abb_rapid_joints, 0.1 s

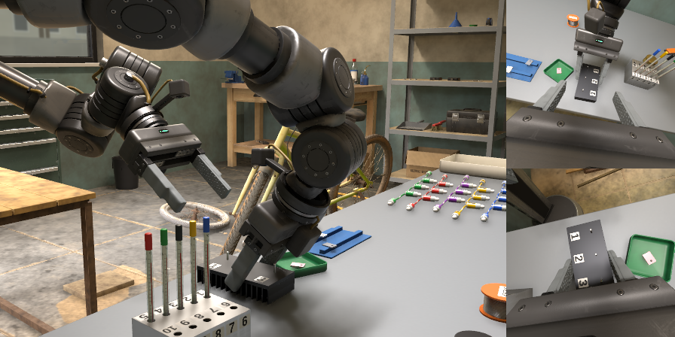R joints 93 25 -127 63 -53 51 -169, 574 -234 24, -31 44 -84, 82 57 0, 62. L joints 56 1 -60 100 -61 -50 -90, 522 -161 117, 45 -64 -62, -82 -58 0, 87. Torso joints 689. Camera 346 -905 303, 32 93 -19, 95 -32 0
T_ROB_R: MoveAbsJ [93.4,25.1,-126.7,63.0,-53.1,50.5,-169.4], vmax, fine, tool0;
T_ROB_R: g_MoveTo 61.7;
T_ROB_L: MoveAbsJ [56.0,1.3,-59.6,100.0,-61.1,-50.4,-90.2], vmax, fine, tool0;
T_ROB_L: g_MoveTo 86.8;
Set_torso [688.7];

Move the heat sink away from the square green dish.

T_ROB_R: MoveAbsJ [94.9,26.2,-125.6,64.0,-54.1,50.5,-167.6], vmax, fine, tool0;
T_ROB_R: g_MoveTo 50.9;
T_ROB_L: MoveAbsJ [56.0,1.2,-59.6,100.1,-61.2,-50.5,-90.0], vmax, fine, tool0;
